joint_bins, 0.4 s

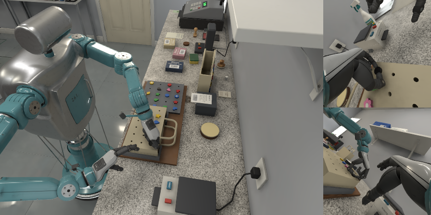R joints 10 95 -26 112 -142 -29 -139, 490 -316 154, 58 52 -63, 45 45 77, 96, tips 15 -12 123, 21 106 124, 4 106 125. L joints 93 -15 -86 51 67 -57 27, 557 -189 81, 0 0 -100, -73 69 0, 11, tips 17 -28 106, 18 -63 108, 7 -45 65. Torso joints 297. Base. Camera 688 -696 859, -12 69 -72, 99 17 0

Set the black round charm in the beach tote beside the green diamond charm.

128 128 128 128 128 128 128 255 128 128 128 128 128 128 128 128 128 128 128 128 128 128 128 128 36 128 130 129 127 123 129 128 128 128 128 128 128 128
